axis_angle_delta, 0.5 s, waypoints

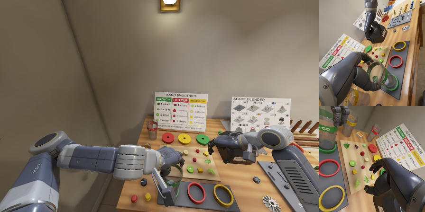R 466 -240 156, 0 0 -100, 71 71 0, 49, tips 15 14 124, 24 79 125, 6 79 125, -10 40 66, -22 39 60. L 360 -20 185, 10 -10 -99, -70 70 -14, 72, tips 15 -2 125, 24 -89 125, 6 -89 125, -10 -42 56, -22 -42 51. Base. Camera 124 8 615, 86 8 -50, 9 -100 0

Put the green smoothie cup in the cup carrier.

right position: 0.0 0.0 0.0; gripper: 4.9; thumb: 0.0 0.0 0.0; index: -0.1 0.0 0.0; middle: 0.0 0.0 0.0; little: 0.1 0.0 -0.1
left position: 0.0 0.2 -1.9; gripper: 5.7; thumb: 0.2 -3.0 -0.2; index: -0.1 1.7 -0.1; middle: 0.0 1.2 -0.2; ring: 0.0 0.0 0.0; little: 0.1 0.0 0.0
base: 0.0 0.0 0.0
